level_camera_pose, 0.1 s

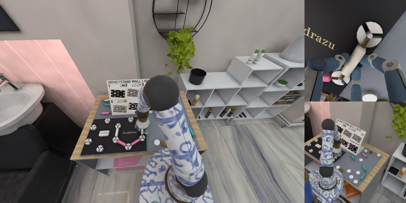R -71 706 363, -7 100 0, 99 7 7, 19, tips 0 -19 147, 13 10 145, -13 10 145. Base. Head -4 47. Camera 749, 0 73 68, 100 0 0
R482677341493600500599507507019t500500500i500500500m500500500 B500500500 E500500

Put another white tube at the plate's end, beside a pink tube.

R482678341493600500599507507004t500508497i496494497m504495498 E499500
